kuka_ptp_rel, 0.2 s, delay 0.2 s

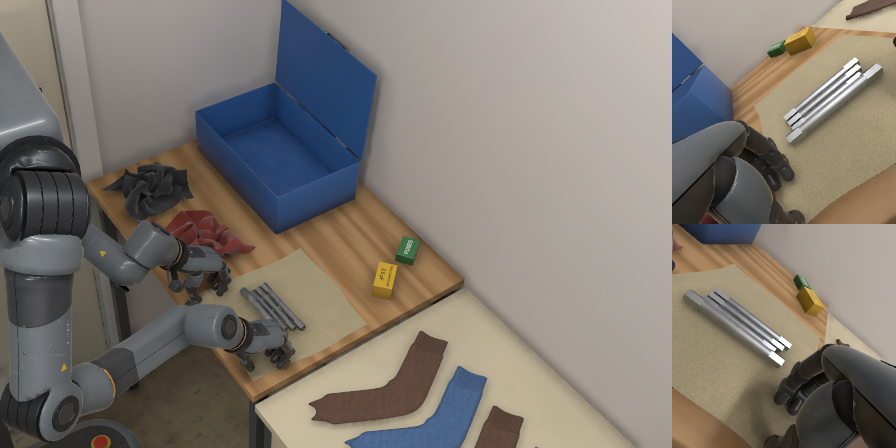R joints -22 25 -29 102 -13 -38 38, 399 -218 817, 2 -1 -100, 100 5 2, 30, tips 16 24 124, 26 70 125, 6 70 124, -15 71 121. L joints 1 14 -65 87 -32 -64 82, 388 -17 817, 2 0 -100, -100 -6 -2, 29, tips 17 -24 123, 26 -70 125, 6 -70 125, -15 -71 121. Torso joints 835. Base. Camera -135 -1134 2242, 43 57 -70, 84 -54 7

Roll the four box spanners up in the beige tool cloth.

R: PTP_REL {A1 -0.19, A2 -0.41, A3 0.11, A4 -0.29, A5 -0.86, A6 0.48, A7 0.15}
R: GRIP(22.1)
R: SET_thumb({thumb_x 0.7, thumb_y 5.8, thumb_z -0.1})
R: SET_index({index_x -1.1, index_y -4.3, index_z 0.5})
R: SET_middle({middle_x 0.0, middle_y -5.7, middle_z 0.3})
R: SET_ring({ring_x 0.4, ring_y -4.9, ring_z 0.0})
L: GRIP(21.8)
L: SET_thumb({thumb_x -0.5, thumb_y -5.7, thumb_z 0.3})
L: SET_index({index_x 0.0, index_y 4.8, index_z -0.5})
L: SET_middle({middle_x 0.0, middle_y 5.4, middle_z 0.0})
L: SET_ring({ring_x 0.4, ring_y 4.9, ring_z -0.1})
